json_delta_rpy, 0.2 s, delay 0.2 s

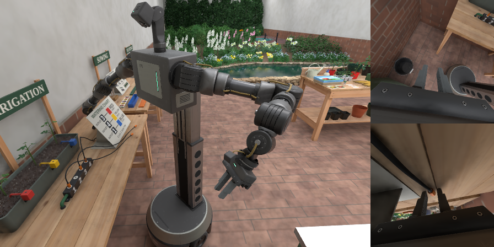R 208 -790 19, -44 -53 -73, 77 -64 0, 24. L 259 596 330, 51 -26 -82, -46 -89 0, 24. Base. Camera 624 860 831, -56 -67 -48, -75 66 -3

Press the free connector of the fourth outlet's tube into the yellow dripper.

{"right": {"position": {"x": -0.4, "y": 0.2, "z": 0.4}}}
